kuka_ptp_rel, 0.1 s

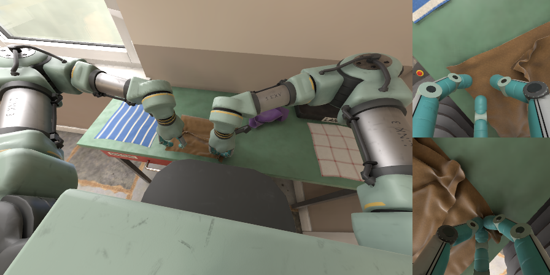R joints 95 11 -105 122 -126 92 84, 359 3 756, 8 0 -100, -100 -1 -8, 0, tips 0 -5 148, 9 6 147, -5 4 147. L joints 96 45 -105 136 -128 95 64, 365 182 771, 7 0 -100, 100 1 7, 28, tips 0 22 146, 19 -11 147, -19 -12 147. Torso joints 218. Base. Head 10 56. Camera 95 13 1241, 55 10 -83, 17 -99 0

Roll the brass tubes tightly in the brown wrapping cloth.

R: GRIP(47.3)
L: PTP_REL {A1 0.11, A2 0.20, A3 -0.02, A4 -0.19, A5 0.15, A6 -0.04, A7 -0.39}
L: GRIP(48.9)
